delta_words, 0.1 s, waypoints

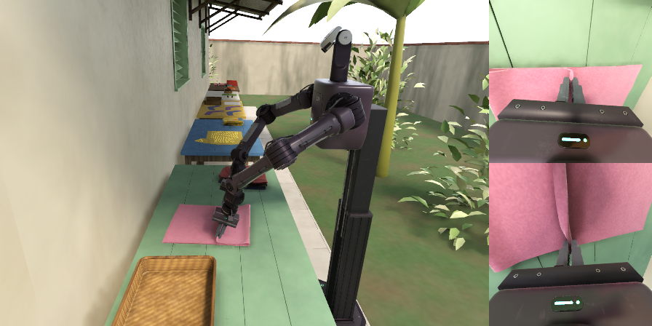R -85 784 1484, -34 94 0, -94 -34 2, 4. L -93 784 1172, -33 94 0, -94 -33 2, 5. Base. Camera 1625, 1 35 94, 100 -3 0

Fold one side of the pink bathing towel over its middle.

R left 3 down 4 tipaway 0 close 4 L left 3 down 4 tipaway 0 open 1 B500500500
